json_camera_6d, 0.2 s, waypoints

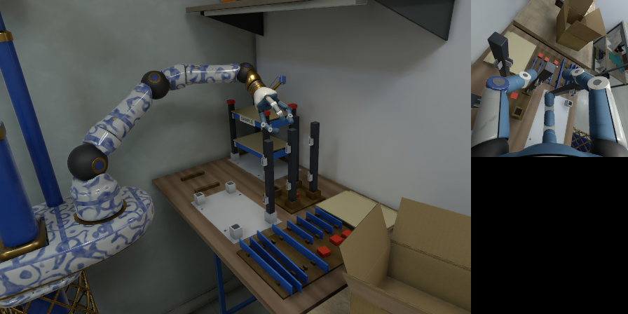R 157 -114 1106, 48 77 -43, -84 27 -47, 47, tips 0 -32 147, 27 16 147, -28 15 147. Base. Camera 649, -7 -92 -40
{"arm": {"position": [0.157, -0.114, 1.106], "rotation": [0.245, -0.585, -0.773, -0.842, 0.266, -0.469], "gripper": 0.047, "thumb": [0.000, -0.032, 0.147], "index": [0.027, 0.016, 0.147], "middle": [-0.028, 0.015, 0.147]}, "base": [0.000, 0.000, 0.000]}

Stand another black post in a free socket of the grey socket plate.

{"arm": {"position": [0.172, -0.082, 1.093], "rotation": [0.245, -0.585, -0.773, -0.842, 0.266, -0.469], "gripper": 0.046, "thumb": [0.000, -0.032, 0.147], "index": [0.027, 0.016, 0.146], "middle": [-0.028, 0.015, 0.147]}, "base": [0.001, 0.001, 0.000]}
